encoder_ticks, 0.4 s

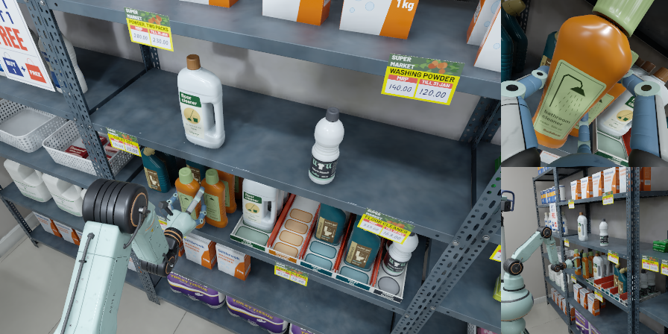R joints -14 42 126 7 -83 89, 609 119 174, 99 11 1, 11 -99 -3, 91, tips 0 -62 147, 43 24 148, -44 24 147. Torso joints 313. Base. Camera -39 -378 1071, 66 30 -69, 41 -91 0
1894,2527,3480,2132,1101,3065,91,0,-62,147,43,24,148,-44,24,147,313,0,0,2048

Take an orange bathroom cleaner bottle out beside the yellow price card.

1801,2590,3332,2223,1180,3025,76,0,-41,146,33,8,145,-32,9,145,313,0,0,2048
